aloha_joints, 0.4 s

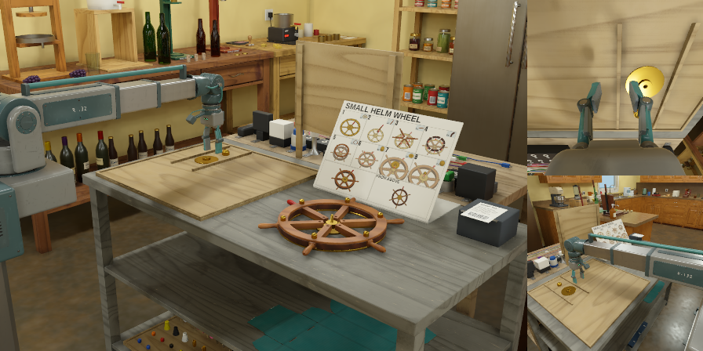R joints -6 88 143 143 0 -88 4, 790 81 76, 0 -1 -100, -3 100 -1, 46. Torso joints 606. Camera -557 -1486 703, 67 66 -33, 70 -72 0
[-0.111, 1.528, 0.143, 0.143, -0.005, -1.529, 0.077, 0.48, 0.606]

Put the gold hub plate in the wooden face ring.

[-0.186, 1.507, 0.160, 0.160, 0.000, -1.505, 0.151, 0.48, 0.606]
